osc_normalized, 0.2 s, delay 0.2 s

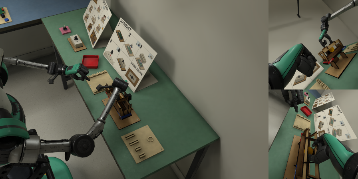R 596 -15 155, 5 -2 -100, 38 92 0, 19, tips 15 23 124, 15 70 125, 7 43 74, -10 41 66, -21 39 60. L 499 173 151, 64 -53 -55, -42 36 -83, 0, tips 22 -43 81, 18 -47 124, 6 -43 75, -10 -40 66, -22 -39 60. Base. Camera 183 -857 1266, 35 56 -75, 87 -49 4

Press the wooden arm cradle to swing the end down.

[-0.050, -0.089, 0.127, -0.003, -0.019, 0.013, 0.71, 0.000, 0.004, 0.005, 0.000, 0.023, 0.000, 0.005, 0.005, 0.002, 0.002, 0.000, 0.005, -0.006, 0.003, 0.002, 0.104, -0.109, -0.061, -0.011, 0.011, -0.002, 1.00, 0.000, 0.000, 0.000, 0.000, 0.000, 0.000, 0.000, 0.000, 0.000, 0.000, 0.000, 0.000, 0.000, 0.000, 0.000, 0.000, 0.000, 0.000]
